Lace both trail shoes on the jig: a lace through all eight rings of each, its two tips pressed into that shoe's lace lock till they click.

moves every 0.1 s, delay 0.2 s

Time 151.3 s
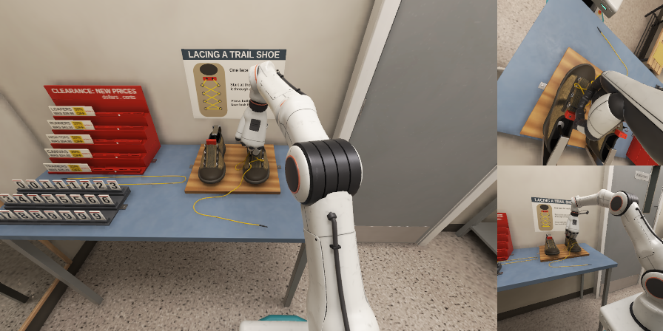C540 R508618430496576564480563425000t524557655i526575657m509564590r486560580l469559572e531557314

hold
R501500499
R502500499
R504500499
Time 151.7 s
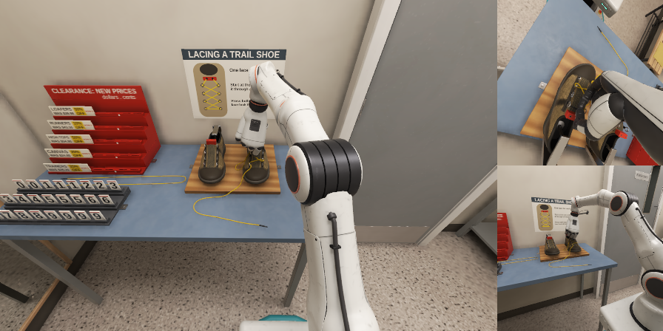C540 R508618430496576565480563425000t524557655i526575657m509564590r486560580l469559572e531557314

R506500498
R505499498
hold
hold
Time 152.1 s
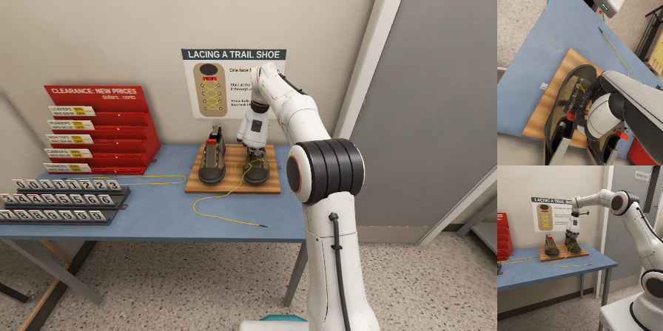C540 R510618430496576565480563425000t524557655i526575657m509564590r486560580l469559572e531556313

hold
R505500499
R508501498
R506500499
R503499499
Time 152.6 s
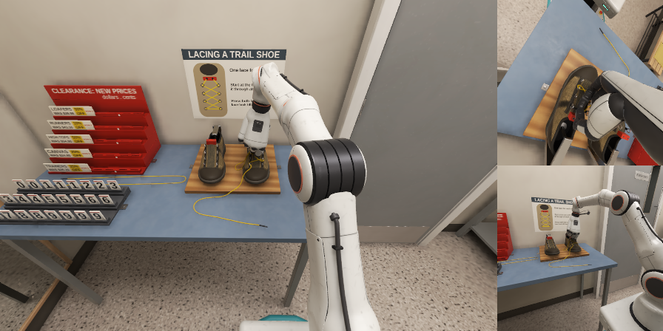C540 R511619430496576565480563425000t524557655i526575657m509564590r486560580l469559572e532556313

hold
hold
R504500499
R507500499
hold
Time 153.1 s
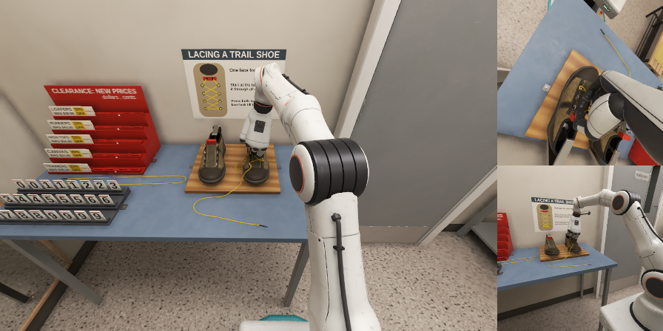C540 R512619430496576565480563425000t524557655i526575657m509564590r486560580l469559572e532556313

R503499499
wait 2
Rt503517490i504483490m500500501r500501500l500500501
Rt502507494i502494494m500498506r500498503l500500504
Rt501495499i500506498m500496509r500498507l501497510
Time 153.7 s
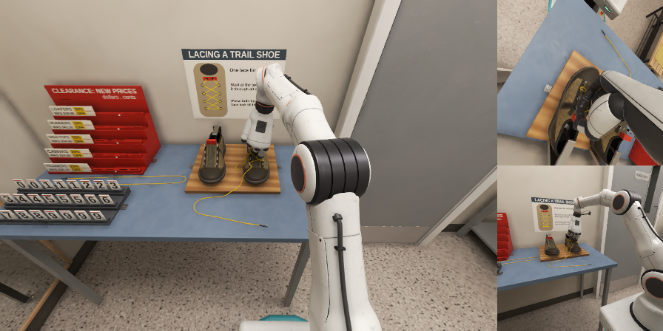C540 R513619430496576564480563425000t524558655i526575657m509564590r486560580l469559572e533555312

Rt500491501i499510500m500499508r500498512l501498507
Rt501489501i498510501m500500505r500499509
Rt502490502m500500503r500500506l500500502
Rt501493501i499501500m499500503l500500502
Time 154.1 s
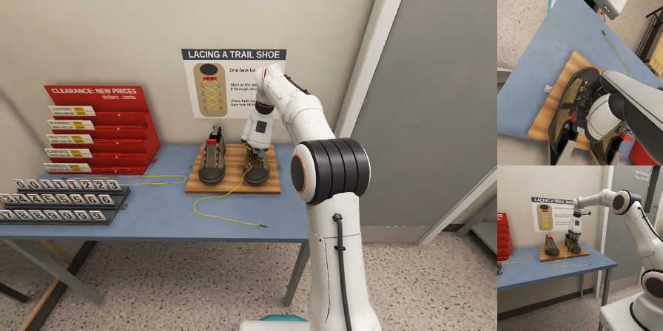C540 R513619430496576565480563425000t524551654i526584656m509562599r486557591l469557581e533555312

Rm499500503l501500502
R499497497t500497501m500500503l501500502
R497493494i500499501m500500503
R495490492t500501500m500501503l500499501
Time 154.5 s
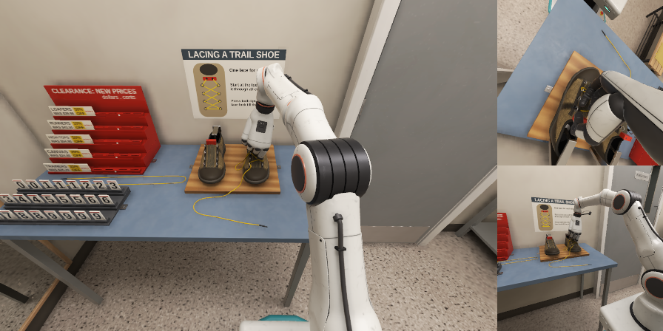C540 R513619429496576565480563425007t525545655i525586656m509561603r486558594l470556583e533555312

R494489492t500503500i500499500
R495493495t500504500
R498497498
R500499499l501500500
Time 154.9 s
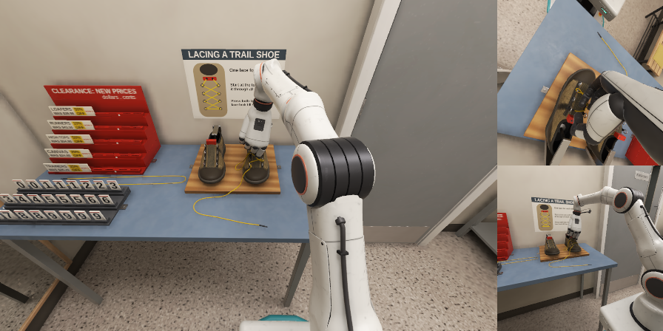C540 R511615427496576565480563425005t525547655i525585657m509561605r486557594l469556584e532554310

hold
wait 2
R511501500501492502500
R521503501502484503500
R523504502502484503500
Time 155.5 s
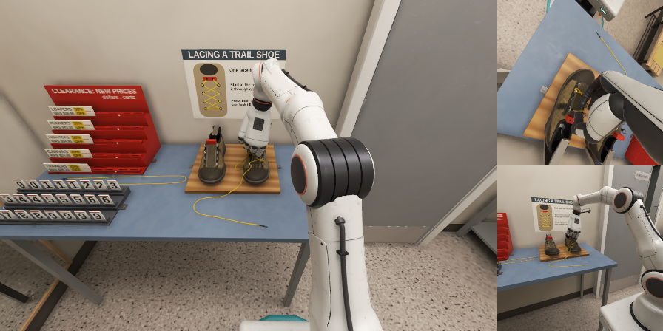C540 R512615427493576565483563424003t525549655i525585657m509562605r486558594l470556584e533553310

R516504503502488503500
R507507506501494501500
R501508508501498500500
R499505505
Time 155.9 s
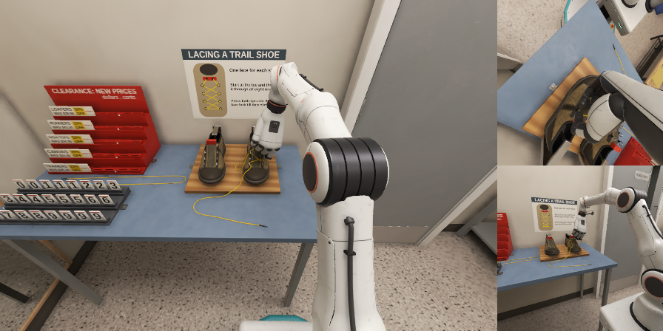C540 R518618429478574564495564424003t525549655i525585657m509562605r486557594l470556584e537554310

hold
hold
hold
hold
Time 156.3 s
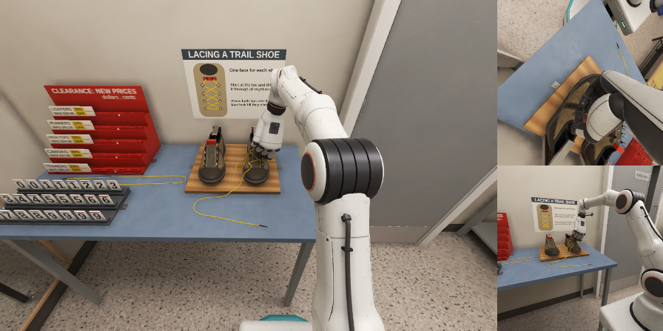C540 R518619430478574564495565424003t525549655i525585657m509562605r486558594l470556584e537554311

R500501498t499502500i500497500
R500502497t500504500i501495500
Rt500505500i501494500
Rt500504500i501494500
Rt500504500i501494500
